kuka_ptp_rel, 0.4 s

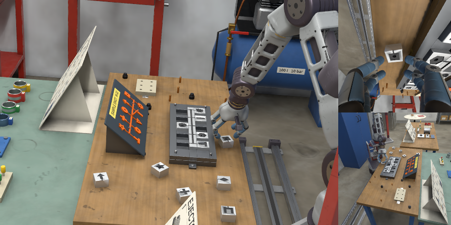R joints 10 33 118 -55 10 -19, 853 -130 51, 36 -20 -91, 47 88 -1, 45, tips 19 -30 147, 18 30 147, -18 30 146, -18 -30 147. Torso joints 396. Base. Camera -302 1106 967, 68 -57 -46, -61 -79 8

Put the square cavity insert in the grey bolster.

PTP_REL {A1 -0.01, A2 1.17, A3 0.19, A4 -7.20, A5 -0.69, A6 7.30}
GRIP(44.8)
